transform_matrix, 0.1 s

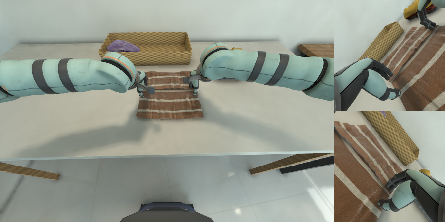R 634 -112 34, -6 -1 -100, 99 10 -6, 33, tips 12 17 104, 18 62 105, 3 62 105. L 603 93 59, 10 -1 -99, -99 9 -10, 33, tips 12 -16 105, 18 -62 105, 3 -62 106. Base. Head 0 34. Camera 257 0 400, 58 0 -81, 0 -100 0
right matrix: -0.104 0.993 -0.061 0.634 0.995 0.104 -0.010 -0.112 -0.003 -0.062 -0.998 0.034; gripper: 0.033; thumb: 0.012 0.017 0.104; index: 0.018 0.062 0.105; middle: 0.003 0.062 0.105
left matrix: -0.095 -0.990 0.104 0.603 -0.996 0.094 -0.009 0.093 -0.001 -0.104 -0.995 0.059; gripper: 0.033; thumb: 0.012 -0.016 0.105; index: 0.018 -0.062 0.105; middle: 0.003 -0.062 0.106
base: 0.000 0.000 0.000
head: -0.001 0.600

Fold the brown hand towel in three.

right matrix: -0.104 0.994 -0.027 0.614 0.995 0.104 -0.005 -0.112 -0.002 -0.027 -1.000 0.042; gripper: 0.032; thumb: 0.013 0.017 0.104; middle: 0.003 0.061 0.105
left matrix: -0.085 -0.993 0.085 0.584 -0.996 0.085 0.001 0.093 -0.008 -0.085 -0.996 0.059; gripper: 0.032; thumb: 0.012 -0.017 0.105; middle: 0.003 -0.062 0.105
head: -0.001 0.601
